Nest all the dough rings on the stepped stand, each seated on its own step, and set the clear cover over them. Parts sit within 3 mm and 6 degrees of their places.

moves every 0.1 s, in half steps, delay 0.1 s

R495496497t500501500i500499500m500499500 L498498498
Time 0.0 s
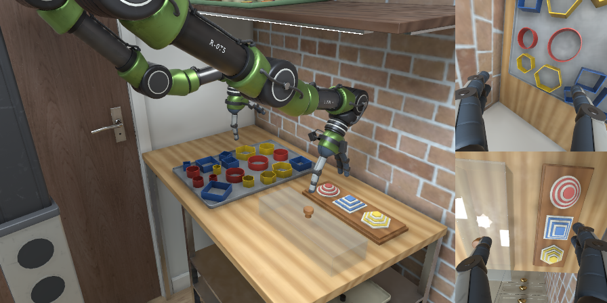C525 R566637484500600500578500563126t500425646i512574647m488574647e516551443 L513629583537588530432548445126t500575645i512426647m488426647e436566521

R501498494501496496500t500509500i500491500m500491500 L496504484500502498500
R511500492503490490500t500512500i500488500m500488500 L491512465499504496500
R524504487503482481500t500511500i500489500m500489500 L485524433499508494500
R535504479504474473500t500510499i500490499m500490499 L477530406501512490500
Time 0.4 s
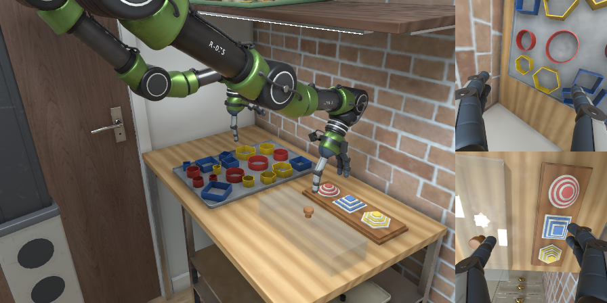C525 R567637483503600501576498565112t500435646i512564647m488564647e515552443 L512630580538588529431548446126t500575645i512426647m488426647e435568520

R541502474504468469500t500511500i500489500m500489500 L468534383501516490500
R540498470503466465500t500511500i500489500m500489500 L460530372501518490500
R534494467501464465500t500512500i500488500m500488500 L455524367501520490500
R525490462499462466500t500511500i500489500m500489500 L451518365501520490500
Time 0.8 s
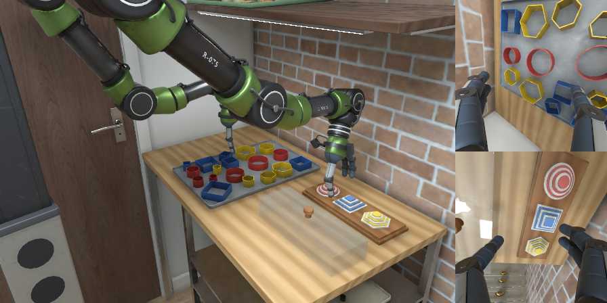C525 R574638480518598505563485576087t500447646i512551647m488551647e510561438 L508635563545585526430552451126t500575645i512426647m488426647e425578509

R508490456495462466500t500511500i500489500m500489500 L445514368503520490500
R491490449490464469500t500511500i500488500m500488500 L440508369503520490500
R469494438486466472500t500512500i500488500m500488500 L434504372503522492500
R451494424480468472500t500512500i500488500m500488500 L430498372501520492500
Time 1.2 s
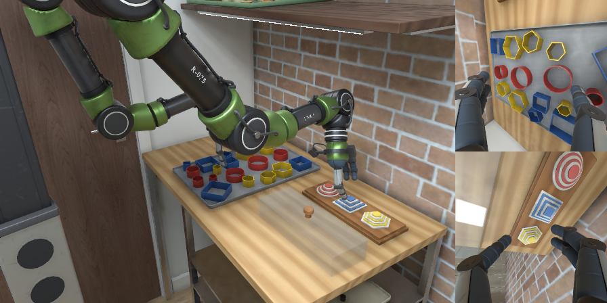C525 R576637473533594507543478587060t500461646i512538647m488538647e500572431 L500637542552582522428557460126t500575645i512426647m488426647e410587495

R431496413477470477500t500512500i500488500m500488500 L427494377499520494500
R418496406473470480500t500509498i500493499m500493499 L427490379499520494500
R415494411473472483500t500504500i500497500m500497500 L433486394499520496500
R425494422476476487500t500508498i500494499m500494499 L442486413500518498500
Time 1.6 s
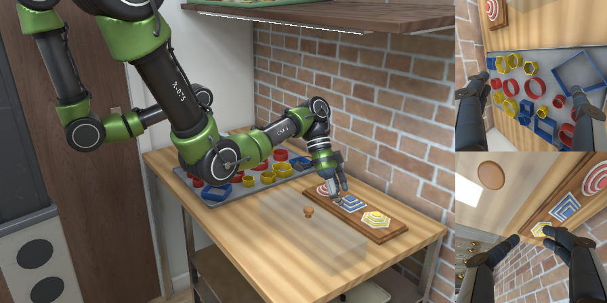C525 R566636460544590503525485596036t500474645i512526647m488526647e484583420 L489636523557580517426559468126t500575645i512426647m488426647e394590484

R444492443483484492500t500517495i500487497m500487497 L457488439
Rt500505499i500495499m500495499
R486498486t500494502i500503501m500503501
hold
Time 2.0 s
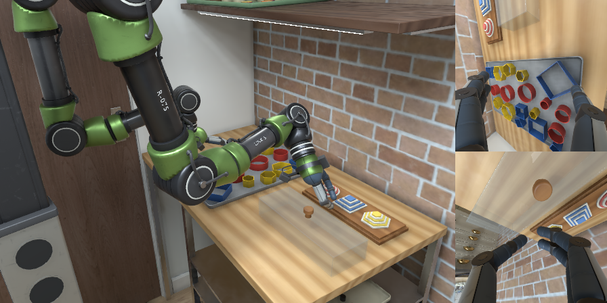C525 R558635451548588499516492598017t500484643i512518645m488518645e472588410 L483635513559580513425560473126t500575645i512426647m488426647e384591480

hold
hold
hold
hold
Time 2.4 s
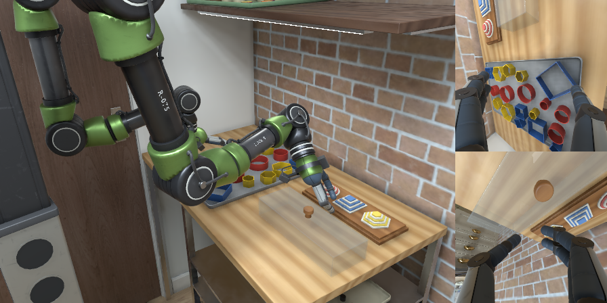C525 R558635451548588499516493598033t500475646i512524647m488524647e471588410 L483635513558580513424559473126t500575645i512426647m488426647e383591480

R498498498 L498498498
R496498499 L497498496
hold
hold
hold
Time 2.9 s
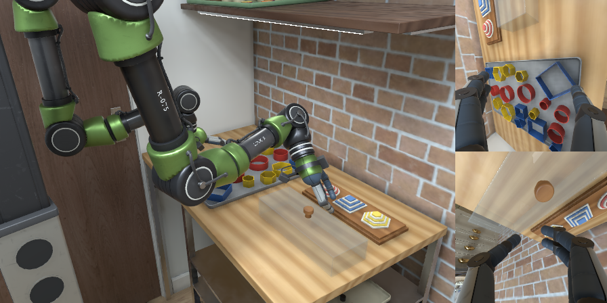C525 R558635451548588499516493598033t500474646i512524647m488524647e471588410 L482635513559580513424560473126t500575645i512426647m488426647e383591480

R498498498 B500500501
B501502507
B503506519
R498498500 B505510532
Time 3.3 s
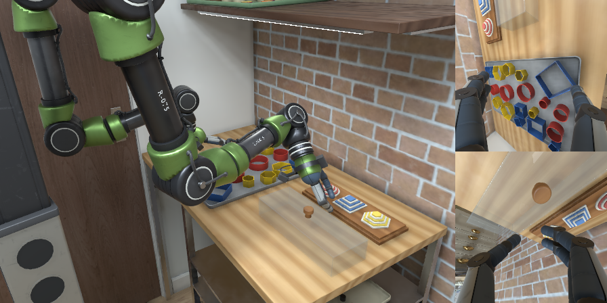C525 R557635453548588500514493599033t500474646i512524647m488524647e471588410 L481635514558580514425560472126t500575645i512426647m488426647e382591480

B506514544
B507518555
L494498503 B508520564
L494498501500502498500 B509522570
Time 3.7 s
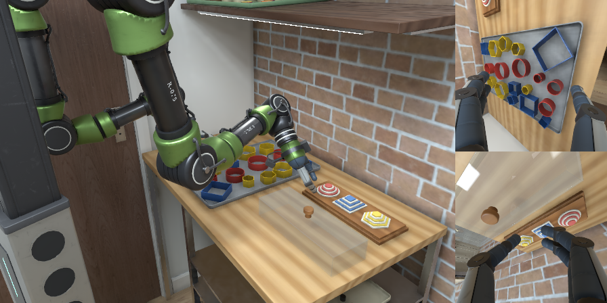C525 R550635481547588506500493600033t500474646i512524647m488524647e471588425 L466635531556580522429559461126t500575645i512426647m488426647e374591482

B510524575
L497498496 B510525578
L498498498500500500500 B510524578
B509523575
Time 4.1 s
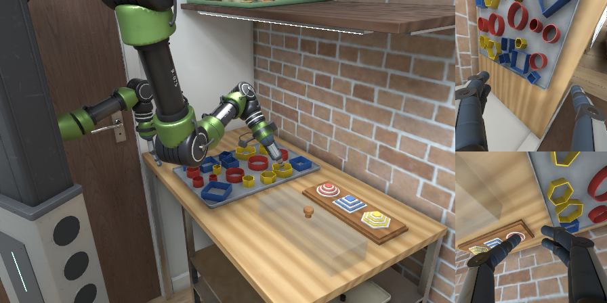C525 R530635522545588516478493597033t500474646i512524647m488524647e466588449 L437635552550580533440560447126t500575645i512426647m488426647e359591484

B509522571
B508520565
B508518556
B506514546
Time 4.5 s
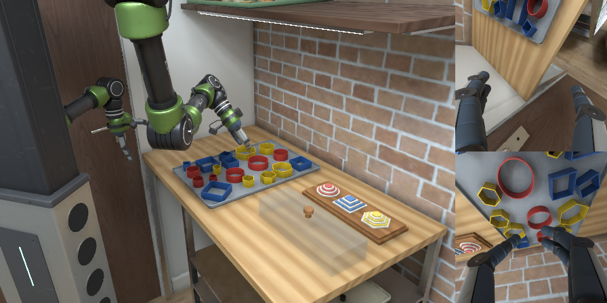C525 R504635555541588525459493591033t500474646i512524647m488524647e456588471 L408635565542580542452560436126t500575645i512426647m488426647e344591483

B505511534
B503507522
hold
hold
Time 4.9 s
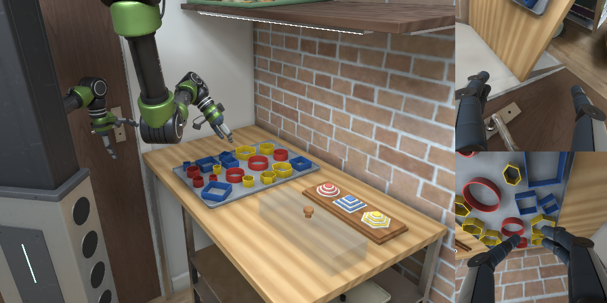C525 R490635568538588529451493587033t500474646i512524647m488524647e450588481 L393635569539580546458560432126t500575645i512426647m488426647e337591481

hold
R502504498 L502504498 B500500501
R500518500e500518502 L500518498e500518502
R496534501e500536502 L496536501e500536502
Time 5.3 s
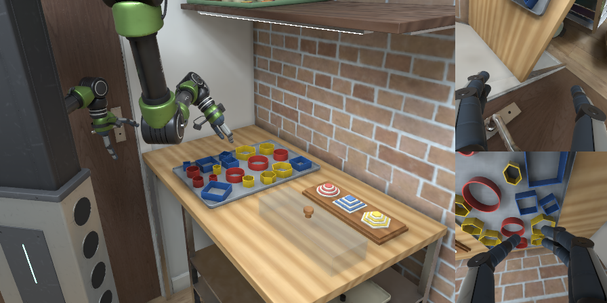C525 R491635568538588529451493587033t500474646i512524647m488524647e449588481 L394635569538580546458560432126t500575645i512426647m488426647e337591481

R496548499e500552502 L496548499e500552502
R498548498e500554502 L498548498e500554502
R500538498e500542502 L500536498e500542502
hold
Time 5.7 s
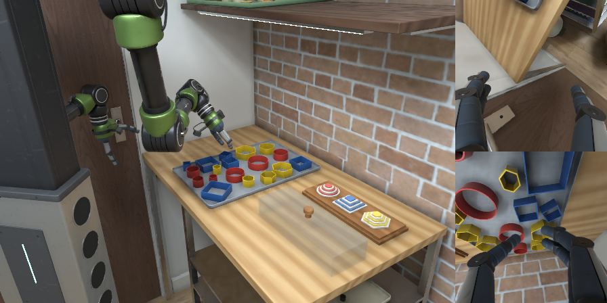C525 R491642568538588529451493587033t500474646i512524647m488524647e449595482 L394642569538580546458560432126t500575645i512426647m488426647e337597481

hold
L500502498
R500500498 L500502498
hold
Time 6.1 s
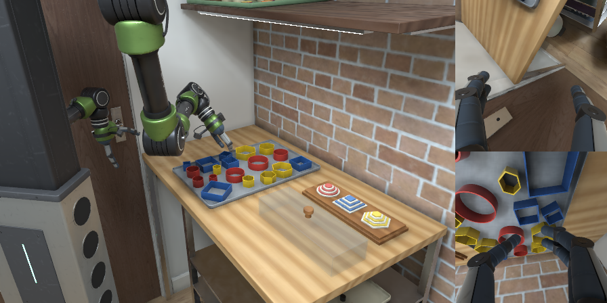C525 R491644568538588529451493587033t500474646i512524647m488524647e449598482 L394644569538580546458560432126t500575645i512426647m488426647e337600481

hold
hold
R491506481496496503500
R482514460493490505500
R471522433489482508500
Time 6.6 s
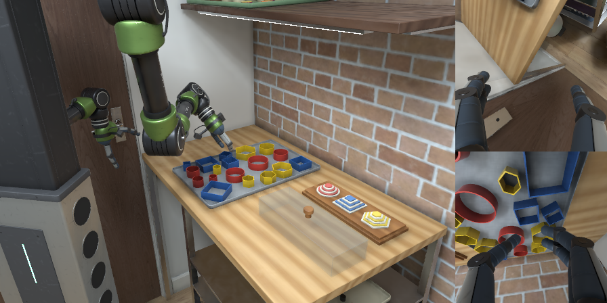C525 R491645568538588529450493587033t500474646i512524647m488524647e449598481 L394644569538580546458560432126t500575645i512426647m488426647e337600481

R462528412485474510500
R456532397484470512500
R453532391482470513500
R456528399482472513500
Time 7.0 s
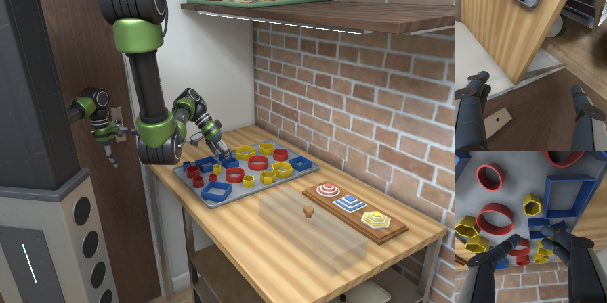C525 R485649556530592526441496581033t500474646i512524647m488524647e448600470 L394644569538580546458560432126t500575645i512426647m488426647e337600481

R463522410483476510500
R472516431487480508500
R481512450491486505500
R488506469
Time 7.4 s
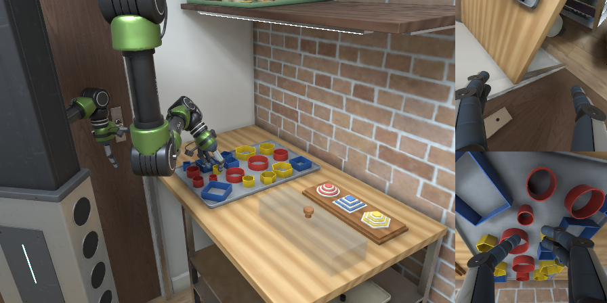C525 R479653541521595521430499572033t500474646i512524647m488524647e446600456 L394644569538580546458560432126t500575645i512426647m488426647e337600481

hold
hold
hold
hold
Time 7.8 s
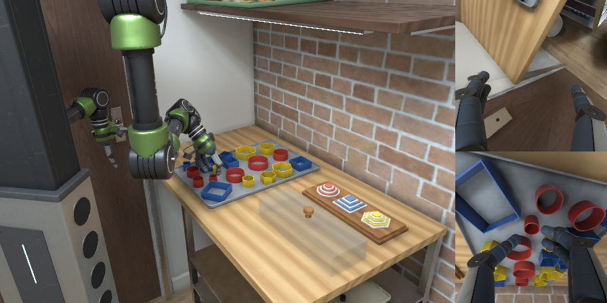C525 R477654538519596520428500569033t500474646i512524647m488524647e446600453 L394644569538580546458560432126t500575645i512426647m488426647e337600481

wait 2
R500514498
R500528498
R500538498
R500540498
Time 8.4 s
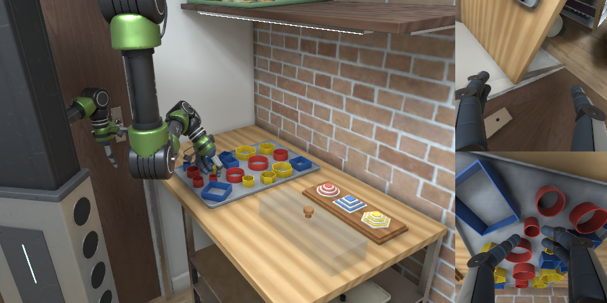C525 R478656538519596520428500569033t500474646i512524647m488524647e446600453 L394644569538580546458560432126t500575645i512426647m488426647e337600481

R500530498
hold
hold
hold
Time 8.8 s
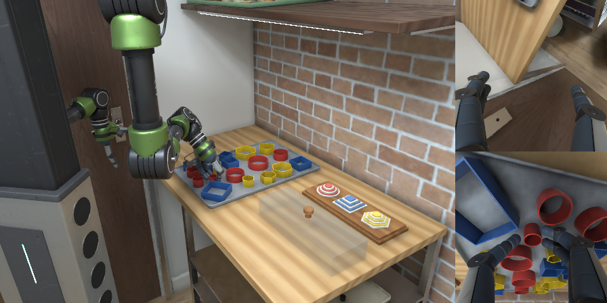C525 R478661538519596520428500569033t500474646i512524647m488524647e446600453 L394644569538580546458560432126t500575645i512426647m488426647e337600481

hold
Rt500505500i500495500m500495500
hold
Rt500506500i500495500m500495500
Rt500506500i500494500m500495500
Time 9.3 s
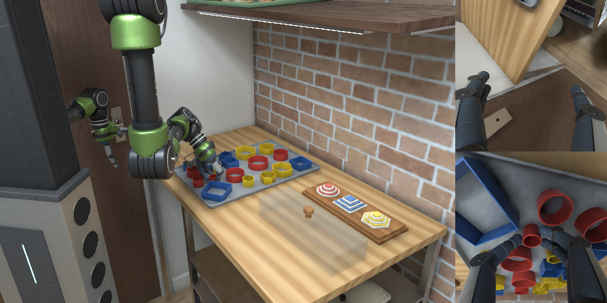C525 R478661538519596520428500569026t500478646i512521647m488521647e446600453 L394644569538580546458560432126t500575645i512426647m488426647e337600481

Rt500502499i500498499m500498499
Rt500505498i500496498m500496498
Rt500508497i500494498m500494498
Rt500509497i500493498m500493498
R500494498t500509497
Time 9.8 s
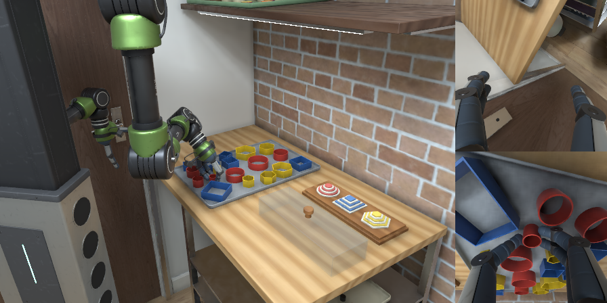C525 R478661538519596520428500569023t500479646i512520647m488520646e446600453 L394644569538580546458560432126t500575645i512426647m488426647e337600481

R500474498i500493498
R504452497
R533436489m500493498
R568434479
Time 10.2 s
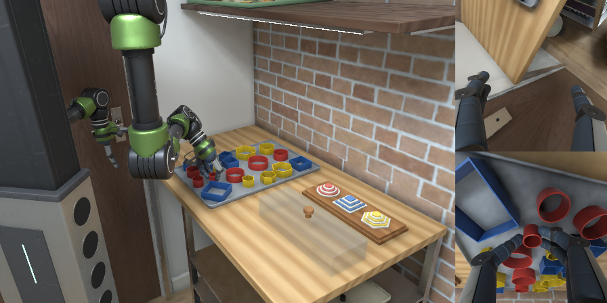C525 R478658538519596520428500569023t500480645i512520647m488519646e446600453 L394644569538580546458560432126t500575645i512426647m488426647e337600481

R602446466
R624462459
R635476455
R639480455
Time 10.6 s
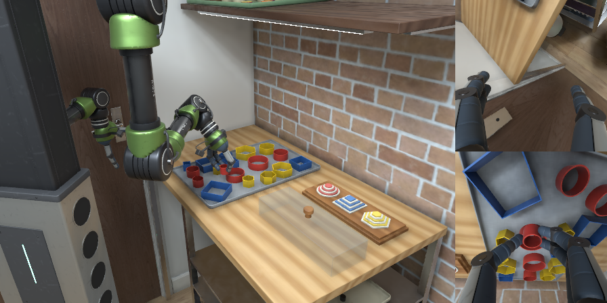C525 R491649534518596520428499569023t500480645i512520647m488519646e444600452 L394644569538580546458560432126t500575645i512426647m488426647e337600481

R641482454
R641484454
R643484454
R643484454
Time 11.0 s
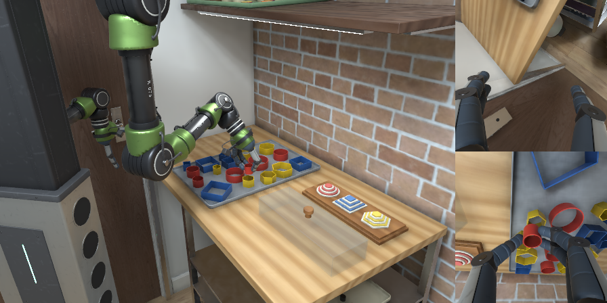C525 R512647527518596520428499569023t500480645i512520647m488519646e443600456 L394644569538580546458560432126t500575645i512426647m488426647e337600481

R643482454
R643482454
R643482454
R643484454
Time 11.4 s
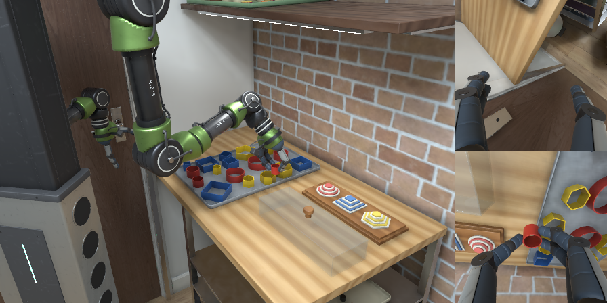C525 R534644521518596520428499569023t500480645i512520647m488519646e449600463 L394644569538580546458560432126t500575645i512426647m488426647e337600481

R641482454
R639482455
R629486458
R614494462
